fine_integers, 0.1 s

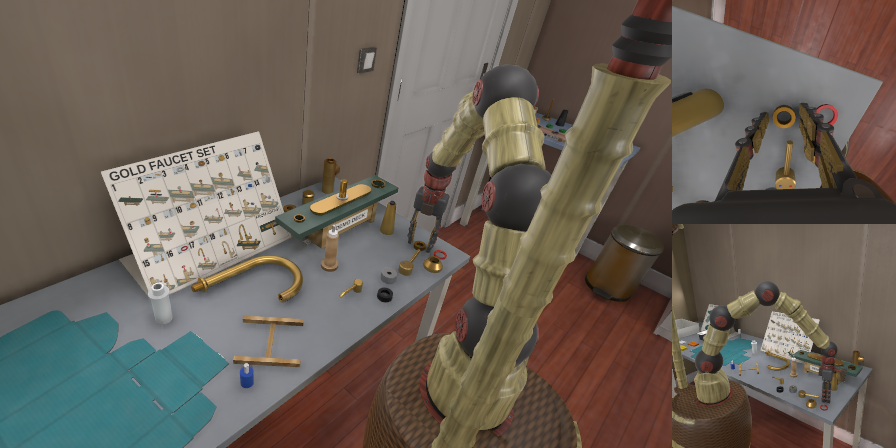R 455 -413 27, 0 0 -100, -93 -37 0, 50. Base. Camera -109 563 818, 57 -59 -57, -67 -74 9
45469,-41277,2700,26010,-17558,50,5014,0,0,0

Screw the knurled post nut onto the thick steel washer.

45445,-41294,2486,25975,-17609,30,3019,9,0,-1
